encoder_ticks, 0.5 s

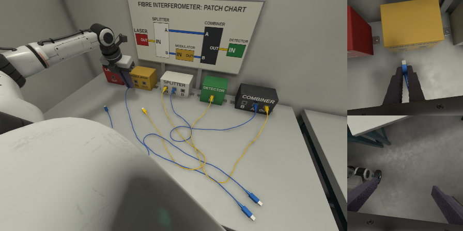R joints 30 122 -23 100 119 -96 -3, 283 -543 233, 0 0 -100, 0 -100 0, 128. L joints 115 96 -112 87 82 -76 20, 404 651 60, 27 14 -95, 47 -88 0, 11. Torso joints 363. Base. Head 45 45. Camera 128 58 454, 50 50 -71, 71 -71 0
2391,3437,1789,3184,3402,961,2011,128,3357,3141,771,3041,2975,1185,2276,11,363,0,0,2048,2561,2561

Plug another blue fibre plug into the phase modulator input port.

2391,3437,1789,3184,3402,961,2011,128,3349,3129,763,3023,2985,1207,2254,0,363,0,0,2048,2561,2561
